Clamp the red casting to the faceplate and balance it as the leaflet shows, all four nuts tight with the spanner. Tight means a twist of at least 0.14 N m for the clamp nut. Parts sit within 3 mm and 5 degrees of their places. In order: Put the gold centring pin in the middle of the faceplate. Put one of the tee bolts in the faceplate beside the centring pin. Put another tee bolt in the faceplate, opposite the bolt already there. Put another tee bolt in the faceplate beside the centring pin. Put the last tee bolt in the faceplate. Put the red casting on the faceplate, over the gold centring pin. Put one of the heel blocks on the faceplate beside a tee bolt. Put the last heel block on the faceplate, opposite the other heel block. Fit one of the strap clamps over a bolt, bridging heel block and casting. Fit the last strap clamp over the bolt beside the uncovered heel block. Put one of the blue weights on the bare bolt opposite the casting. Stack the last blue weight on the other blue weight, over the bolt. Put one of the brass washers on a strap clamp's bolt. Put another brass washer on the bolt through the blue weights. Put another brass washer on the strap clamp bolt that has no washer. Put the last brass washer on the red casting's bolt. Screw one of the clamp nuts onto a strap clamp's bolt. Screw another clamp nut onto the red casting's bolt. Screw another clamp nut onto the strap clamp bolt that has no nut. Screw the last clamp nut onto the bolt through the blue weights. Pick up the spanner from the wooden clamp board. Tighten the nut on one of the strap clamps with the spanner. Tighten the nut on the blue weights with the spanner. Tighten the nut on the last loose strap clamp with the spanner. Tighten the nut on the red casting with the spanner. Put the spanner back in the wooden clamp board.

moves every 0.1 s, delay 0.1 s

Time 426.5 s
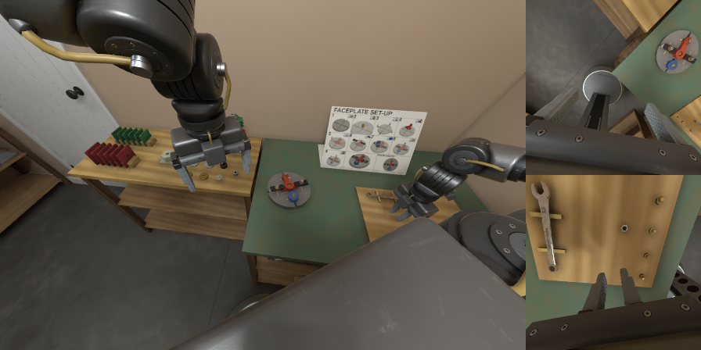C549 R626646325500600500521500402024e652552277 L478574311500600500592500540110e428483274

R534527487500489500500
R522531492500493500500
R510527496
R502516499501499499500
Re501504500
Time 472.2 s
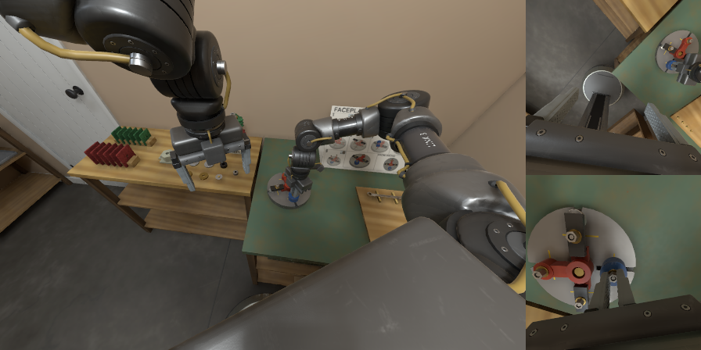C549 R535654357500600500549500413013e589558350 L478573311500600500592500540110e428483274

hold
hold
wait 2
R500492499
R501484499
R508477500500501500500
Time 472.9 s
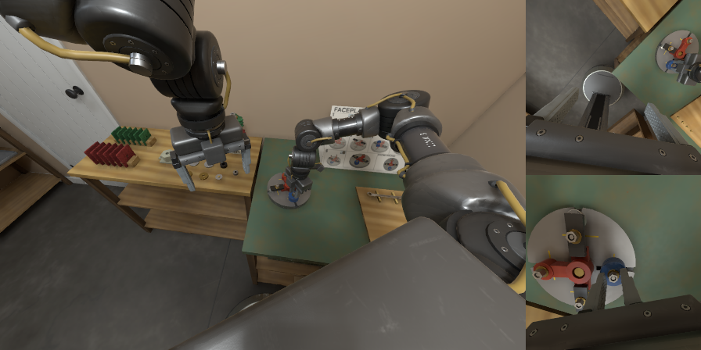C549 R535654357500600500549500413024e589558350 L478573311500600500592500540110e428483274

R518476500500503500500
R535483501500506500500
R550493501500509500500
R560499500500510500500
R561501500500510500503
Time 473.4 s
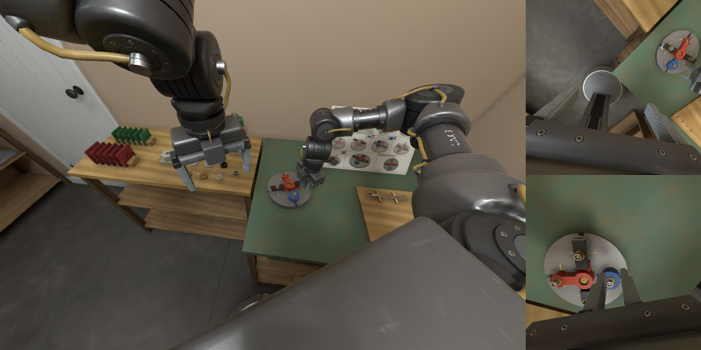C549 R547645357500600500542500409024e602553345 L478573311500600500592500540110e429483274

R561500500499511500500e546498469
R560500501499511499500e541496468
R559499501500510499500
R559500501501510500500
R560500501500510500500
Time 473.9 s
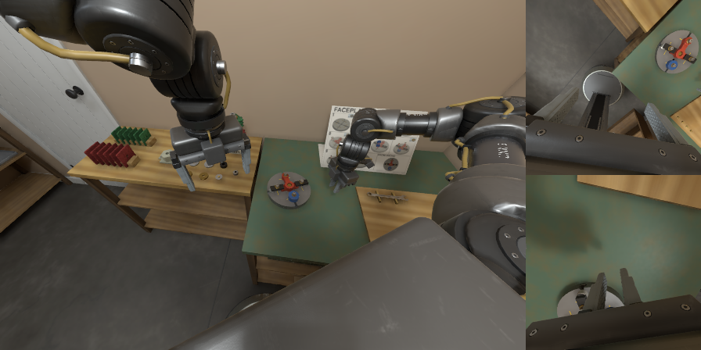C549 R577645357500600500526500403024e625552329 L478573311500600500592500540110e428483274

R560500501500511500500
R560500501500511499500
R560500500500511499500
R559500500500510500500
R560500501500510500500
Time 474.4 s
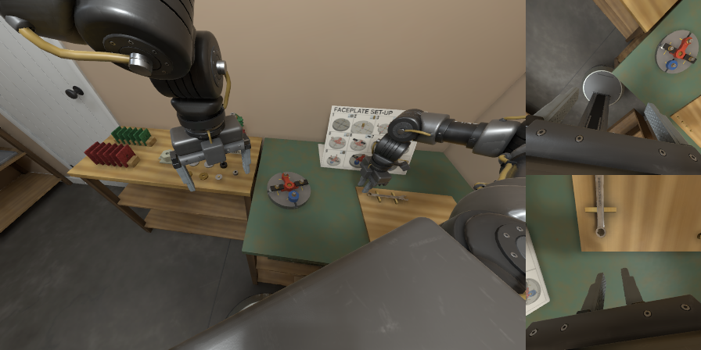C549 R607645358500600500507500400027e638553312 L478573311500600500592500540110e428483274

R560500501501510499500
R558502501501510499500
R552512501500508499500
R544523501500507500500
R527528501
